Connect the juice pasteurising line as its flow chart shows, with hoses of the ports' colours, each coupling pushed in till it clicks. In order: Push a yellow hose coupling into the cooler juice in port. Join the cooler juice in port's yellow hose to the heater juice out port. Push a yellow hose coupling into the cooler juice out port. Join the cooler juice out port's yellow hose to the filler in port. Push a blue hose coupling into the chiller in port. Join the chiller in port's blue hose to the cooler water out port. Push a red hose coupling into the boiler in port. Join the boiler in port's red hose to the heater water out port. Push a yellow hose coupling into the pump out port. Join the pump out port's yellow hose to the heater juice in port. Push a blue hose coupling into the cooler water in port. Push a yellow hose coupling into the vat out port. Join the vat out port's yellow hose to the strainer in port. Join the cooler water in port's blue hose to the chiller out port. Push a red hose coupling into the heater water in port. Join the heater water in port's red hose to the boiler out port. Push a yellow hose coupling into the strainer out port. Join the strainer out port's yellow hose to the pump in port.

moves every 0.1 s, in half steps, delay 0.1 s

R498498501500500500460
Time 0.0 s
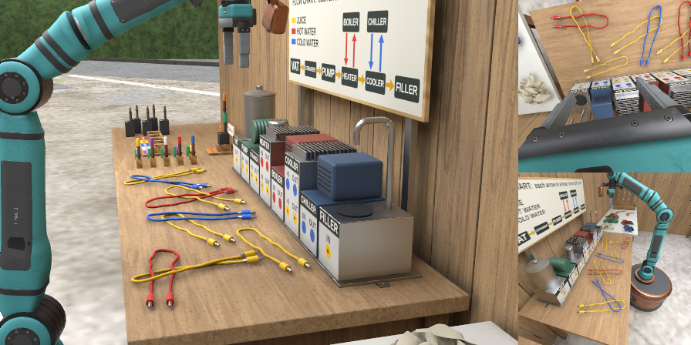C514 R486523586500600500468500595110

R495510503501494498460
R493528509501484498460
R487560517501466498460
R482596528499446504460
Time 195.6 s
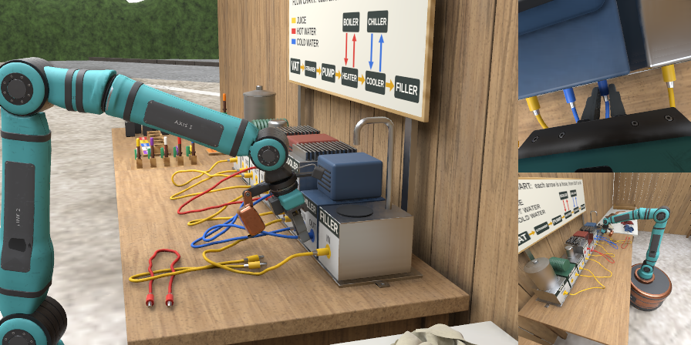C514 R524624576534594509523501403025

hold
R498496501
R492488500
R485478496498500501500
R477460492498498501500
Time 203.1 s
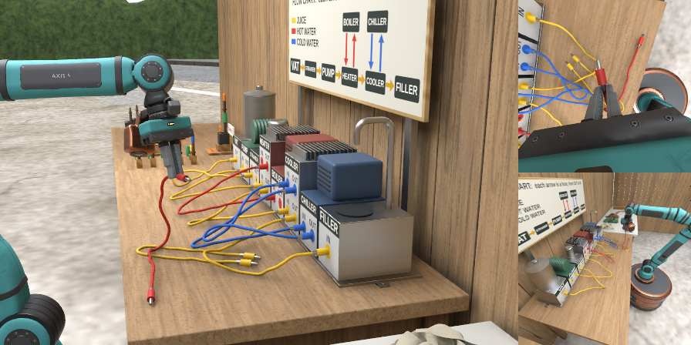C514 R452581574522595477428499430008

R503452659502460501500
R503450659502460501500
R505452659502458501500
R507456662502458499500
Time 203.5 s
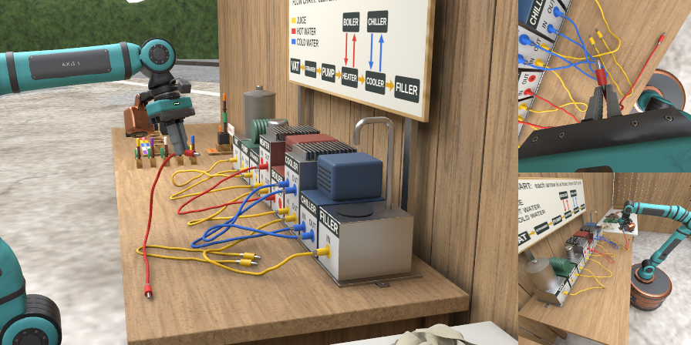C514 R453574596526595481443499418008

R509466660502458499500
R514486660502458501500
R520510657502458501500
R528536653502458501500
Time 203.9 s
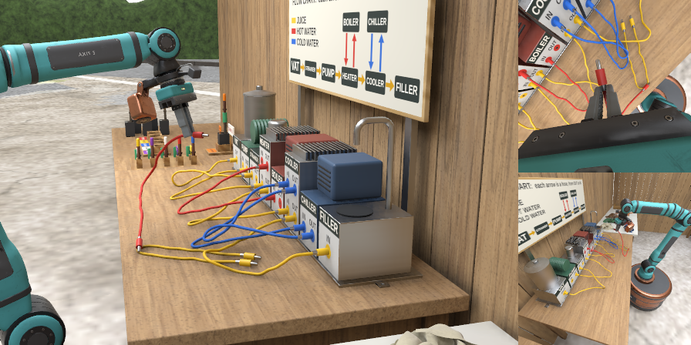C514 R455569622530595488464499407008

R533556650502458501500
R538568646502458499500
R541574644502458499500
R541576644502458499500
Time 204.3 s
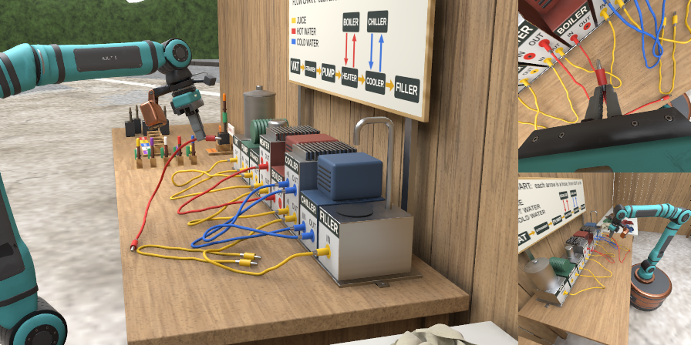C514 R461579649532595496490500401008

R541578642502458501500
R542578640502458501500
R546578633502460501500
R553574616502466499500
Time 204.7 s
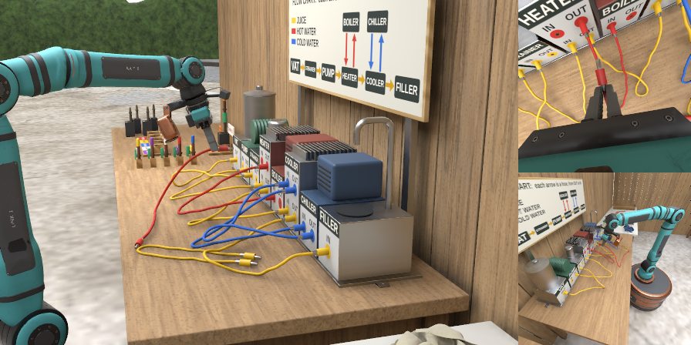C514 R468592672532595504513500401008

R561568594502474499500
R567558564
R568546540
R554530521500498500500
